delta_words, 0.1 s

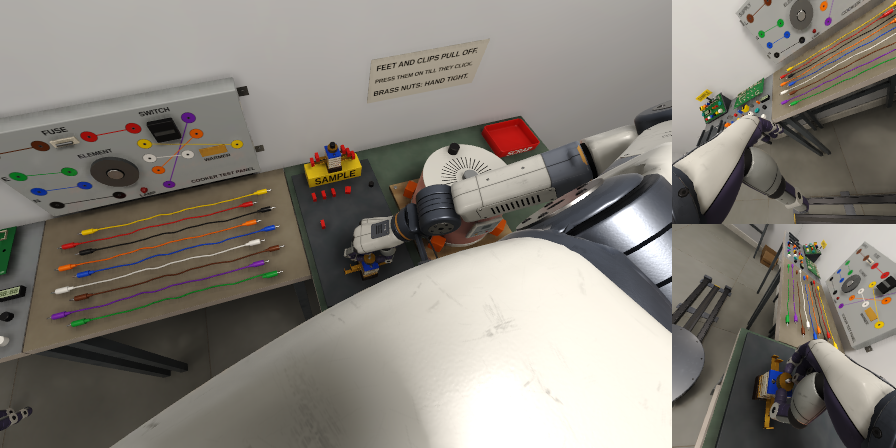R 73 676 292, 0 100 -1, -100 0 6, 12, tips 17 26 106, 18 63 107, 6 44 74, -10 40 66, -21 39 59. L -465 593 -56, 0 100 0, 56 0 -83, 96, tips 15 12 123, 21 -106 124, 4 -106 125, -13 -107 122, -28 -104 102. Base. Head -34 60. Camera 1525, 0 87 50, 100 0 0

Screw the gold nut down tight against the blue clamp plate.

R right 1 close 12t502519492i503484491m500500497r500500497l500500498 L right 0 B500500500 E499499
